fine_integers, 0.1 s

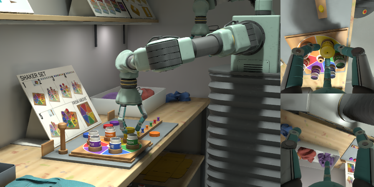R 408 -325 306, 0 0 -100, 0 100 0, 142, tips 0 -82 147, 71 41 147, -71 41 147. L 393 392 77, 0 0 -100, -84 -54 0, 44, tips 0 30 146, 25 -15 145, -27 -15 146. Base. Camera -368 1642 447, 49 -86 -16, -87 -50 0
40809,-32456,30633,-33,-31415,-10,14210,0,-8183,14668,7069,4079,14675,-7070,4081,14674,39347,39232,7722,27578,-15021,-12,4432,0,2971,14565,2548,-1506,14535,-2737,-1493,14570,0,0,0

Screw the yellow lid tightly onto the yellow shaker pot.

40851,-32477,30596,-34,-31402,-17,14210,0,-8180,14669,7068,4079,14675,-7067,4080,14675,39412,39324,7930,30783,-6165,-28,4799,0,3214,14662,2717,-1598,14580,-2837,-1580,14668,-9,5,-1
